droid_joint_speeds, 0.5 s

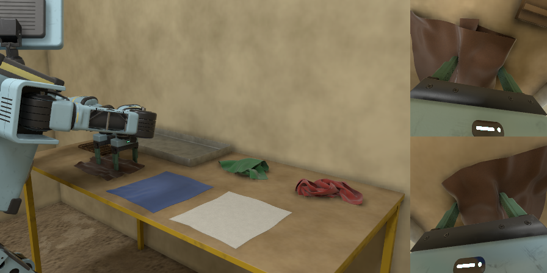R joints 104 20 -91 89 77 -84 -21, 511 -65 817, 0 -1 -100, -100 -1 0, 91. L joints 104 20 -92 90 79 -83 -19, 506 56 817, 0 -1 -100, 100 1 0, 90. Torso joints 405. Base. Camera -471 -1357 1366, 73 63 -26, 65 -76 1

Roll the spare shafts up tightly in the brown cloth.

[0.00, 0.01, 0.00, 0.04, -0.01, 0.00, 0.02, 0.26, 0.00, 0.01, 0.00, 0.03, 0.00, 0.00, 0.02, 0.26, 0.000, 0.000, 0.000, 0.000]
